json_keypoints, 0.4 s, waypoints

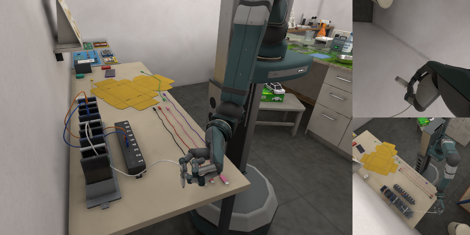R 435 -549 194, -1 -98 -21, 100 -1 1, 0, tips 17 38 107, 19 52 109, 7 46 62. Base. Camera 760 -693 556, -79 33 -51, 38 92 0
{"arm": {"points": [436.1, -431.2, 219.1, 424.9, -548.4, 194.0, 444.9, -548.7, 194.2], "thumb": [17.5, 38.4, 106.7], "index": [19.4, 52.3, 108.9], "middle": [6.9, 45.6, 61.8]}, "base": [0.0, 0.0, 0.000]}

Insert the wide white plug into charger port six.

{"arm": {"points": [435.1, -431.1, 219.7, 424.0, -548.3, 194.6, 444.0, -548.5, 194.8], "thumb": [19.4, 53.9, 97.2], "index": [21.9, 37.3, 97.7], "middle": [6.9, 45.1, 62.2]}, "base": [-83.4, 0.0, 0.000]}
